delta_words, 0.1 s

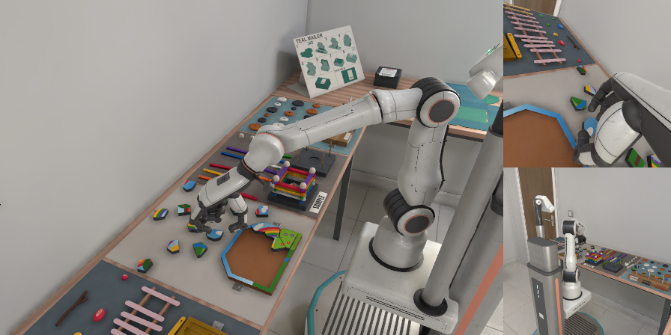R -97 744 752, -2 100 -8, -99 -3 -10, 26, tips 24 33 155, 24 100 157, 9 62 105, -14 57 94, -30 56 85. Camera 787, -1 57 82, 100 1 0

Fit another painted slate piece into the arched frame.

R left 12 down 1 near 5 cw 7 close 1t500500500i500500500m500500500r500500500l501500500
